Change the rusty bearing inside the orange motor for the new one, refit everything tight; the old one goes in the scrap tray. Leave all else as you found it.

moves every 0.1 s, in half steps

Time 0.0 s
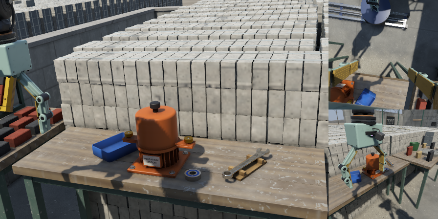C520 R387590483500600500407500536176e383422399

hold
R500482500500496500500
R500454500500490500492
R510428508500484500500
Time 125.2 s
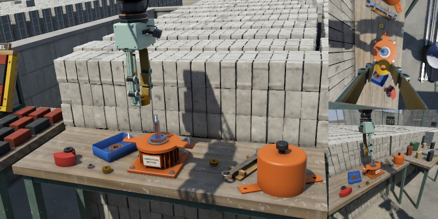C520 R472588533499600500455500411056e429465430

R568496461500498498500
R548524474
R524540487
R509536496
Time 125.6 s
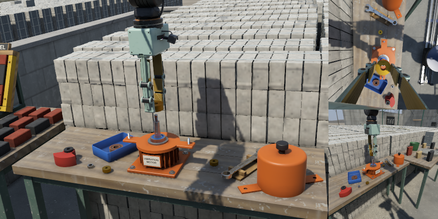C520 R481594528500600500455500410056e436465428

R502516498
hold
hold
hold
hold
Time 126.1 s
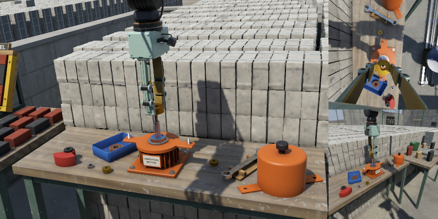C520 R481595528500600500455500410056e435466428

hold
R500500500
hold
hold
hold
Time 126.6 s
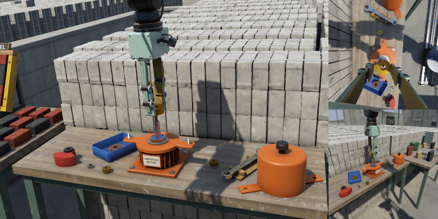C520 R481595528500600500455500410056e436466428

R500516500
R500538500
R502550500
R500548500
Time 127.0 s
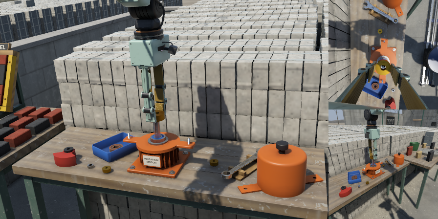C520 R481602528500600500455500410056e436469430

R500554500
R500564498500500500500
R500556500
R500536500
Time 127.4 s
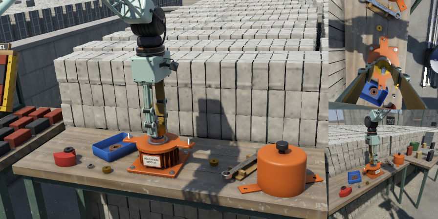C520 R481614528500600500456500410056e438475433

R500518500
hold
hold
hold
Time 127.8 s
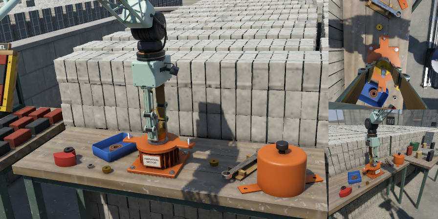C520 R481617528500600500456500410056e438476434

R500502500500500500518
hold
hold
hold
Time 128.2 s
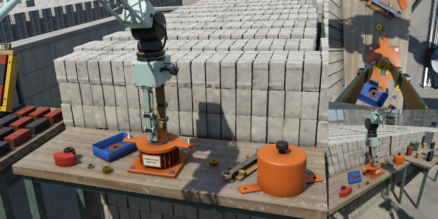C520 R481617528500600500456500410065e438476434

hold
hold
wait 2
R500466500
R500430500
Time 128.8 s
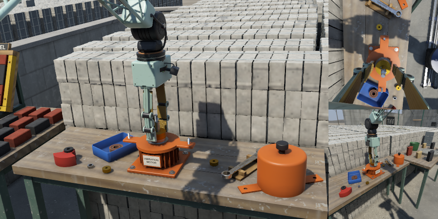C520 R481615528500600500456500410074e438475433

R500402498
R500402500
R498404500
R492410502498498500503
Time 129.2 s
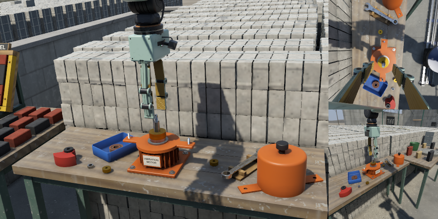C520 R481594528500600501456501410074e436466428

R473436506
R451464510498498500504
R431500512498498500500
R419530515500498500503
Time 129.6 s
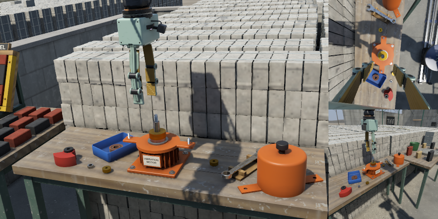C520 R472585530500600500457500410078e430461427

R411548516500496500500
R409548515500496500503
R410548517
R408550517500498502503
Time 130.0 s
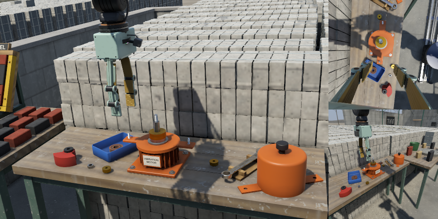C520 R453595533501600500459500409084e420461431

R407550515500496502500
R407550515500496502503
R408550517
R410548519500498502500
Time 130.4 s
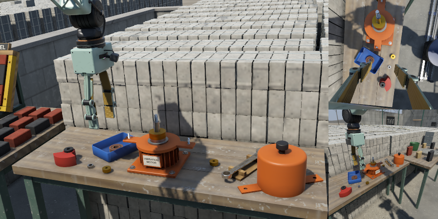C520 R433606537501600500461500408090e409464436

R410548517500498502500
R407550515500496502504
R407550515
R410548517
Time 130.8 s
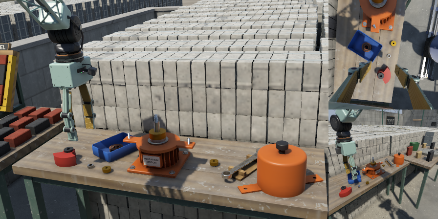C520 R413617540501600499463499407094e399470441

R415544516502498502500
R425540514
R453524508
R480510504
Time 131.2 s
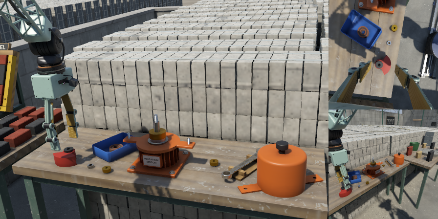C520 R398625542501600500463500407094e390474445

R498502500500498502500
hold
R502500500500500502500
hold
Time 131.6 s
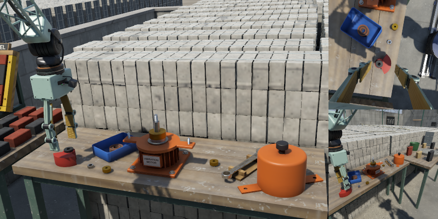C520 R398625542500600500464500407094e390475445

R500504500
R498522502
R500542502
R500558502
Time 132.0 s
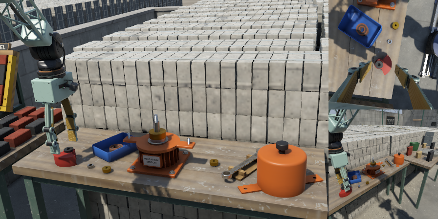C520 R398630543500600500464500407093e390477447

R500558500
R500554500
R500544500
R500524500
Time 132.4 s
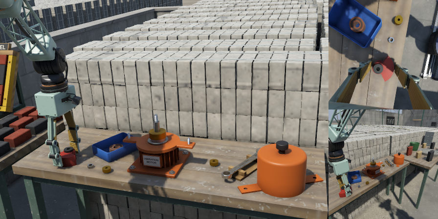C520 R398641543500600499464499407094e390484450

hold
hold
R500498500500500500460
R500500500500500500460
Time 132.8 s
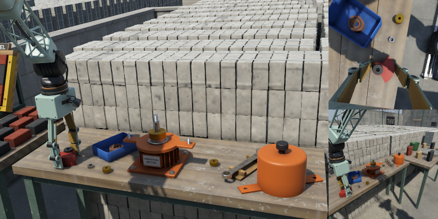C520 R398642543500600500464500407093e391485450

R500500500500500500460
R500500500500500500460
R500500500500500500490
R500500500500500500490
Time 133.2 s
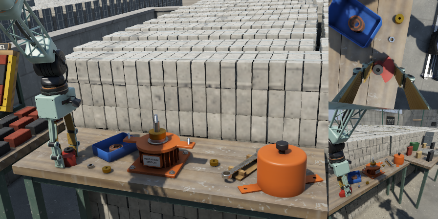C520 R398642543500600500464500407076e390485450

R500500500500500500490
hold
hold
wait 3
R502468500
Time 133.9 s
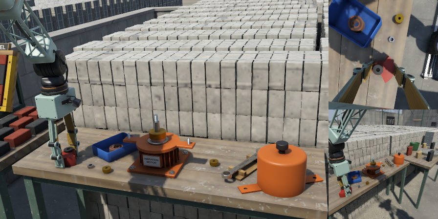C520 R398642543500600500464500407075e390485450

R506434499
R516400497
R528386496
R545392489
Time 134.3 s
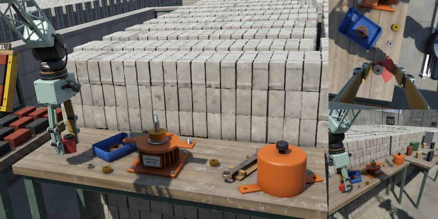C520 R401626542500600500464500407075e392474445

R560404485
R576424484
R586436480
R594444480
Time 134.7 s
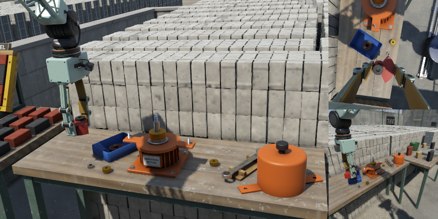C520 R416610539500600500464500407075e400465438

R596452478
R597456478
R596454478
R595454476
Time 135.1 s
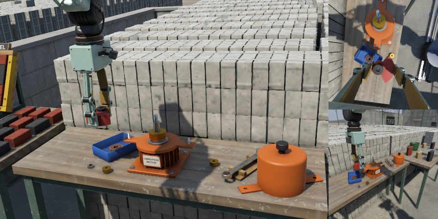C520 R436601534499600500464500407075e412461433

R595454476
R597454476
R596454478
R596454478
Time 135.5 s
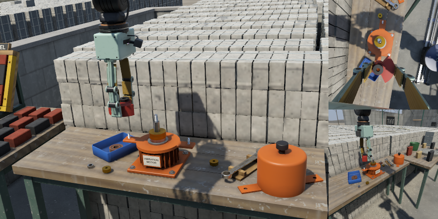C520 R457593529499600500464500407075e422459428

R594458478
R588472480
R576492482
R552520487
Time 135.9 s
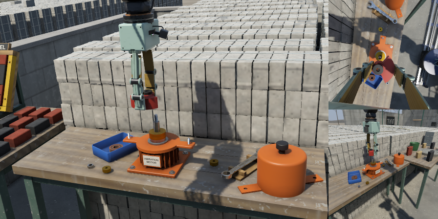C520 R476588525499600500464500407075e432460425

R527536492
R507530496
R500512498
hold
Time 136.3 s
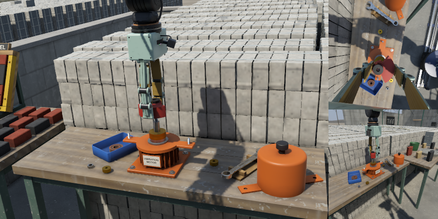C520 R480595524500600500464500407075e435463426

hold
hold
R500494500
R500496500
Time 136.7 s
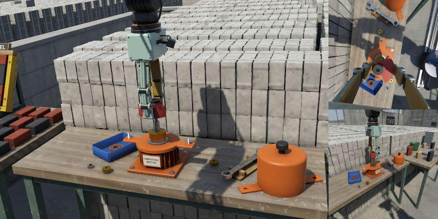C520 R480595524500600500464500407075e435462426

R500508500
R502522500
R502528500
R500524500
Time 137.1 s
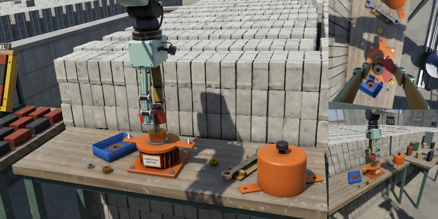C520 R480601524500600500464500407075e436465427

R498522498
R500526498
R500526498
R500524500
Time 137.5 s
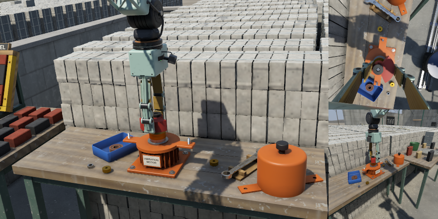C520 R480608524500600500464500407075e436467429

R500520500
R500520500
hold
R500498500
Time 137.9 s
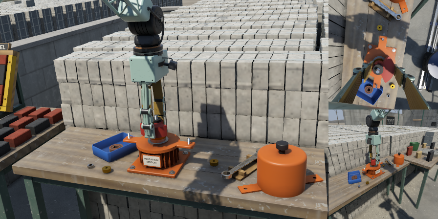C520 R480612524500600500464500407075e437470430

hold
hold
R500502500500500500518
hold
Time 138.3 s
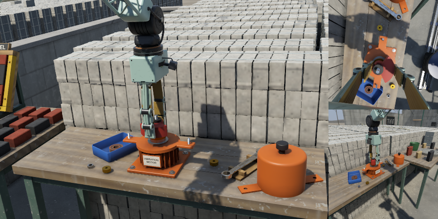C520 R480612524500600500464500407076e437470430

hold
R500502498
hold
hold
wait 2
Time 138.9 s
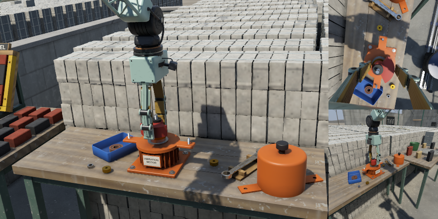C520 R480612524500600500464500407094e437470430

R500468500
R500436500
R500410500500502500500
R496414503500504500496
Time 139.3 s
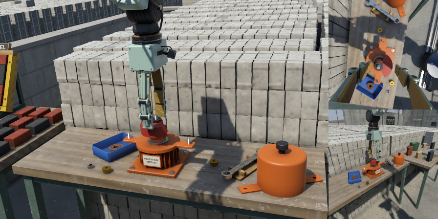C520 R480601524500600501463501407094e435464427

R478430503498508500500
R456450503498512500488
R436490507498514500500
R426522505498514500491
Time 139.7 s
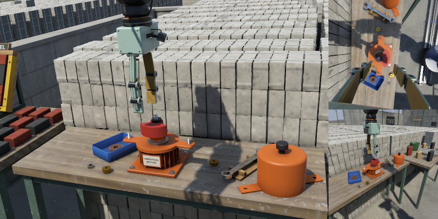C520 R472590525500600500456500410082e430458425

R416544507498516500500
R410548509500516500489
R408550509500516502500
R408550509500518502489
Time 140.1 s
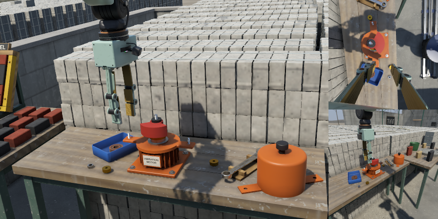C520 R453600527501600500446500416062e420458429

R410550509500518502500
R408550509500516502489
R412552508500516502500
R418560507500518502490
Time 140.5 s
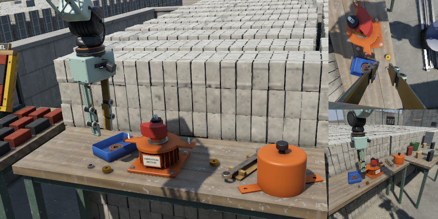C520 R433611528501600500435500424042e410461433

R430574507500518502500
R446584505500516502500
R468582503500514502500
R486568501502512502500
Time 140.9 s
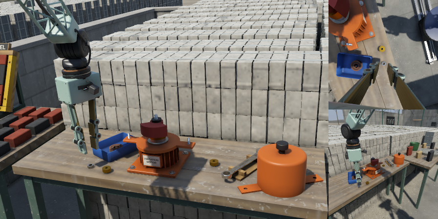C520 R421628529501600499426500432034e404469440

R496542501502508502500
R498518500
R500502500
hold
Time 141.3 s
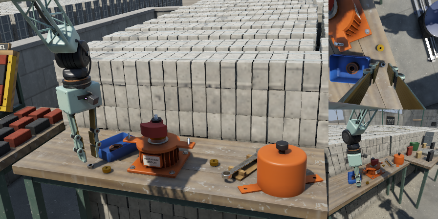C520 R421634529500600500424500435034e405472442

R500500500
hold
R500502500
R500518500
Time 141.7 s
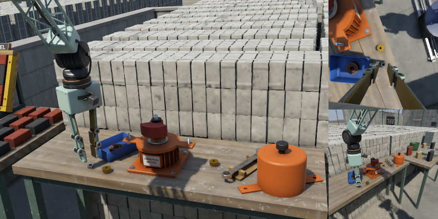C520 R421634529500600500424500435034e405472442

R500534500
R500542500
R500534498
R500520500
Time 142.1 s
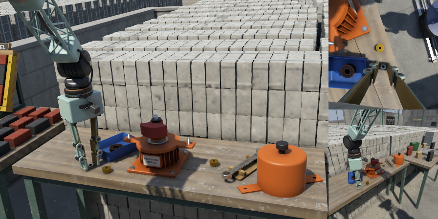C520 R421642529500600500424500435034e405477444

hold
hold
R500500500500500500466
hold
hold
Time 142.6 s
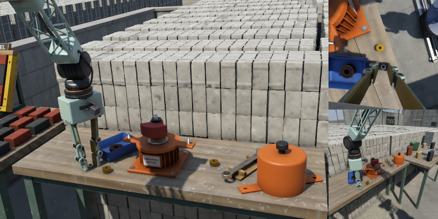C520 R421642529500600500424500435032e405477445

hold
hold
hold
hold
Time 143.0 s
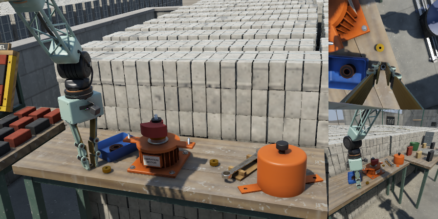C520 R421642529500600500424500435018e405477445

hold
R500468500500498500500
R502434500
R512406498
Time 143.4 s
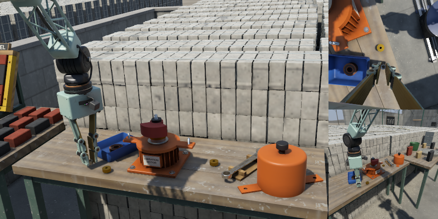C520 R421635529500600500424500434018e405473442

R524406499
R538408498498498500500
R549410498
R563420499498498500500
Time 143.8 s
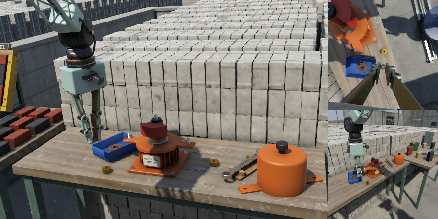C520 R428616529500600501425501434018e408462435

R573426499
R581438497
R585442497498498500500
R589444498
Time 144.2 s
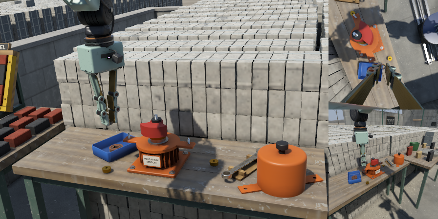C520 R445601529499600500426499433018e416459430

R589444498500498498500
R587444498
R587446498
R585454498500498498500
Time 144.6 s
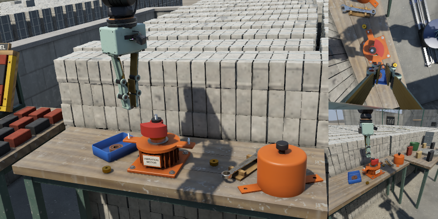C520 R463589528499600500427500432018e426458427

R583466497
R573500499
R561534499500498498500
R537556500
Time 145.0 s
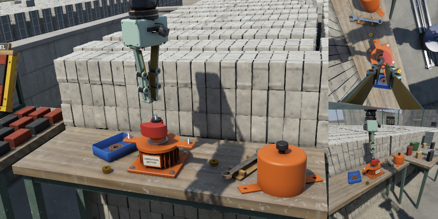C520 R479587528499600499428499431018e435464427

R514554499
R502534500
R498518500
hold
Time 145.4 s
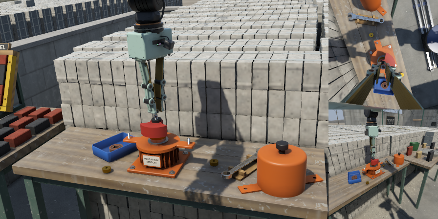C520 R481596528500600500428500431018e436467429

hold
hold
R500504500
R502510500
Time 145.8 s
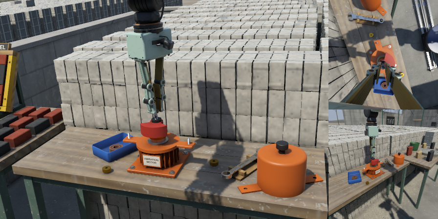C520 R481595528500600500428500431018e436467429

R502520500
R500526500500506500500
R500520500500534500500
R500508500500564500500
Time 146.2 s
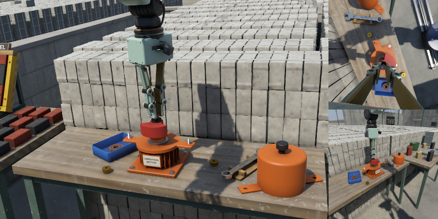C520 R481599528500600499421500438018e436469430

R500504500502578500500
R500504500500580500500
R500504500500582500500
R500504500500582500500
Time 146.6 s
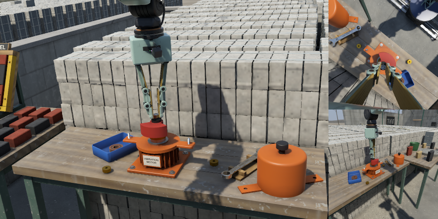C520 R481599528500600500400500492018e436468430

R500504500500582500500
R500504500500582500500
R500504500500582500500
R500504500500582500500
